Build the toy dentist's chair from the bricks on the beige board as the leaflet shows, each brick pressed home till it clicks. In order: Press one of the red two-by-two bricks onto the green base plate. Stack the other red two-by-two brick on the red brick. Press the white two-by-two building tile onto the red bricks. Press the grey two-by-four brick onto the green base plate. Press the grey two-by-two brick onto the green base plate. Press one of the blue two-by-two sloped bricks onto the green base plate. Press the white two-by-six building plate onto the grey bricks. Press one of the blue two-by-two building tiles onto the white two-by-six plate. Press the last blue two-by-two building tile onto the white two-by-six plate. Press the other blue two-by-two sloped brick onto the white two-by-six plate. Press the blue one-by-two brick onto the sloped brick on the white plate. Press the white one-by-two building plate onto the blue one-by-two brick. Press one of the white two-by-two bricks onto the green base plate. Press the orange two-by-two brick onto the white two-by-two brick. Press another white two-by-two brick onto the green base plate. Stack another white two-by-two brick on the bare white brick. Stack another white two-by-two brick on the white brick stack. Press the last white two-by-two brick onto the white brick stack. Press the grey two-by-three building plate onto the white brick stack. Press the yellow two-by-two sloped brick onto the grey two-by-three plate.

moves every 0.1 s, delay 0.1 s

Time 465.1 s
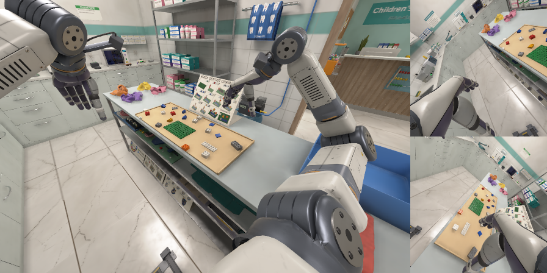C536 R530553367500600500428500569096t515488623i521606624m504606625r487607622l472604602e601563327 L419545347500600500572500430096t515512623i521394624m504394625r487393622l472396602e411529257 E454536

hold
B500500498
B501500494
B503500488
B505500482
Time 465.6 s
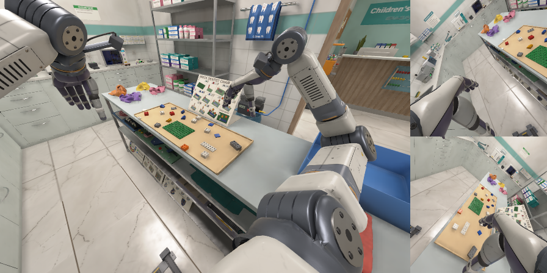C536 R531553368500600500428500569096t515488623i521606624m504606625r487607622l472604602e600563327 L419545347500600500572500430096t515512623i521394624m504394625r487393622l472396602e411530256 E454536

B506500476
B508500470
B510501464
B511501458
